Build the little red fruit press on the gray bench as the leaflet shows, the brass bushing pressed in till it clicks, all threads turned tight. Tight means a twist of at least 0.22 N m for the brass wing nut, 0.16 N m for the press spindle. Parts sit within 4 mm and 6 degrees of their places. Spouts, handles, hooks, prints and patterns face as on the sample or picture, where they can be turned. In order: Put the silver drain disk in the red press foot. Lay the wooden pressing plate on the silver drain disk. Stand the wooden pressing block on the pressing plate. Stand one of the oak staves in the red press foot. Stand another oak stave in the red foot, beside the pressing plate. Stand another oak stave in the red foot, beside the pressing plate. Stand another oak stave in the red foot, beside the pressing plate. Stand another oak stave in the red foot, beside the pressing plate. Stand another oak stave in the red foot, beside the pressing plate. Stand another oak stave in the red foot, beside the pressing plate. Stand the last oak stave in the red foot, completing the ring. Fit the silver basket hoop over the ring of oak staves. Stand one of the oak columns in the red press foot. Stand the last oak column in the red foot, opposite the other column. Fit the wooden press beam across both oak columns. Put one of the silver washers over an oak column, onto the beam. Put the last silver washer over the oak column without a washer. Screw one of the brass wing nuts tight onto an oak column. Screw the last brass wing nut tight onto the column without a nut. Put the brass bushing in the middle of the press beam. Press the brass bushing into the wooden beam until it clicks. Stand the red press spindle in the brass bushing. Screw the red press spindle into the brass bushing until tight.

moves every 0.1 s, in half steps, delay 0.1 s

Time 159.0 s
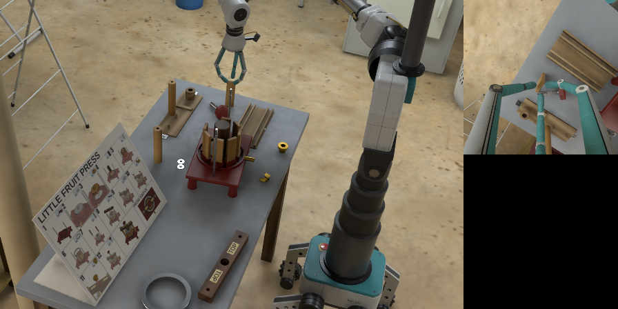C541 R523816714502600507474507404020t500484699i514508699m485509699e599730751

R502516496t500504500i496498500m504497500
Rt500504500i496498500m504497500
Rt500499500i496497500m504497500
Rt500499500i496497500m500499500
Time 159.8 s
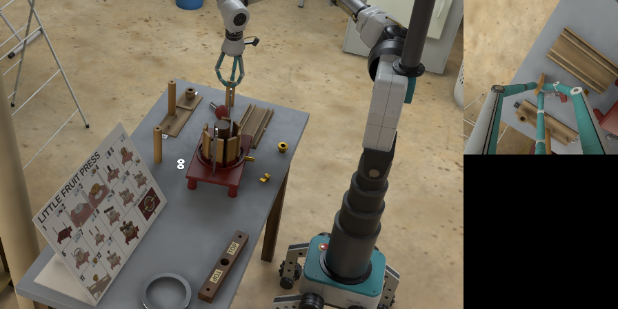C541 R523818713502600507474507404012t500484700i507505700m489506700e599731751

Rt500510497i490493495m513493495
Rt500512496i488491494m512492495
Ri491491495m508494497
R502490496500498500500t500512496i491491495m507493497
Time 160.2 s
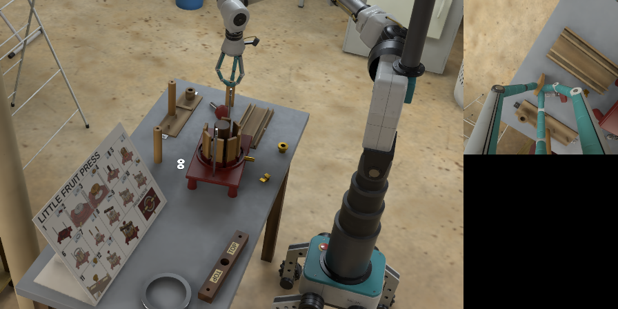C541 R523818713502600507474507404005t500486699i504504698m495504698e599731751

R502476496t500511496i491490495
R501452486500494500500t500511497
R496430469500488500500
R491410440500480500500
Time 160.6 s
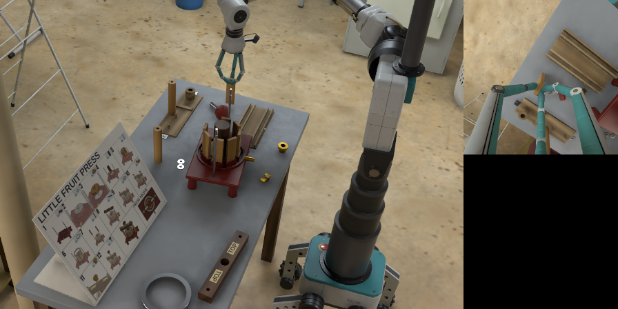C541 R523812712502600507477507403005t500486699i504504698m495504698e599728750

R485396410500470500500i492489495m506492497
R483390387500462500500e452446454
R480392372500458500500
R479398362500454500500
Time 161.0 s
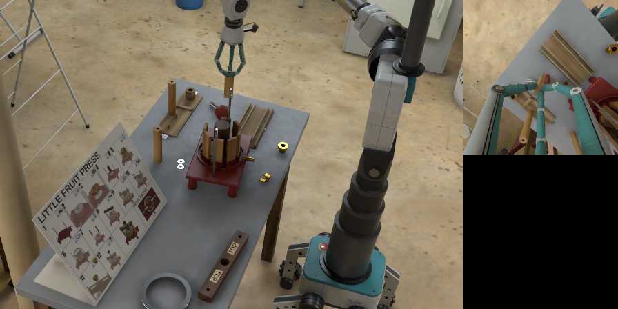C541 R520795696500600507496507400005t500486699i504504698m494504698e591720743

R478404358500450500500i493489496m505493497
R476410353500450500500
R477416350500450500500
R477424348500452500500i489493495m510494496
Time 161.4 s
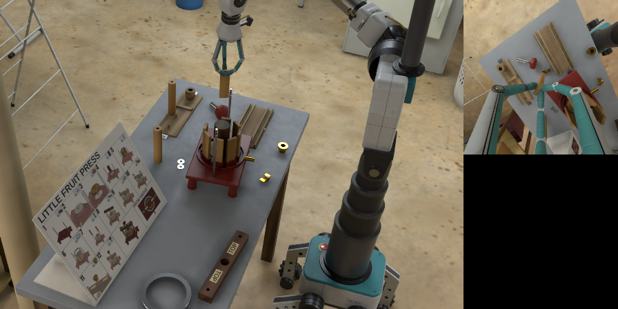C541 R515780672498600507524507403005t500485699i504503698m494504698e579712730

R477432345500454500500
R478446352500458500500
R480464363500466500500
R483490390500474500500e462490421
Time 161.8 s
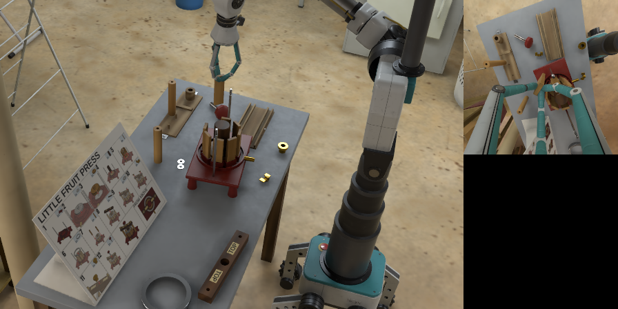C541 R511771648497600506547507412005t500486699i504504698m495504698e568707712

R489514423499482501500
R493542454499488501500i490491495m510492496
R498572477
R500594492
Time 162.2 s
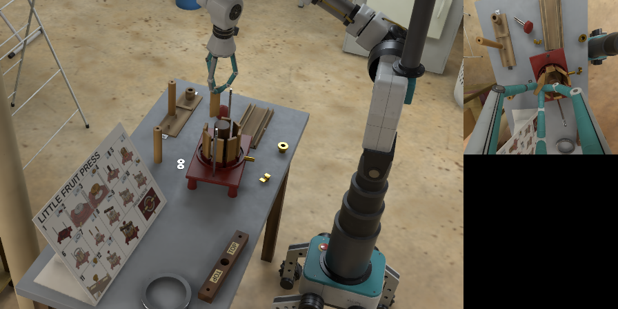C541 R509776638497600506555507417005t500486699i504504698m495504698e564709705

R502606496
R503596497
R503576497
R500548497
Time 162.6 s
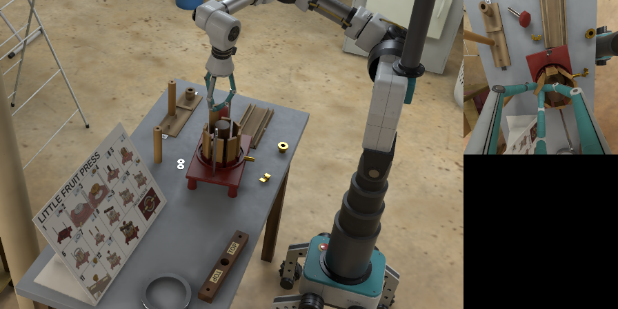C541 R509793637496600506555507417005t500486699i504504698m495504698e562717707

R500526497
hold
R503502497
hold
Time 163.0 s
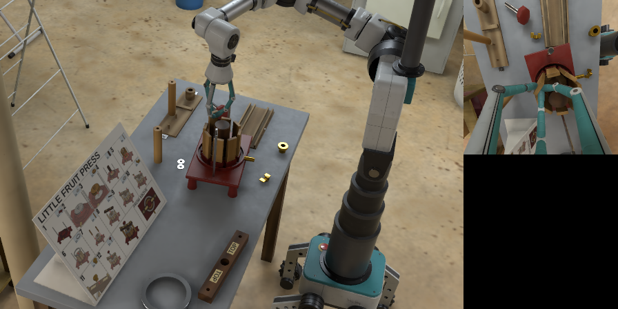C541 R509796637496600505555507417005t500486699i504504698m495504698e562718707

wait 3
R503500497501500501500
R503504497500502503500
R503508497498502504500
R501510499t500510497i490490495m509492495
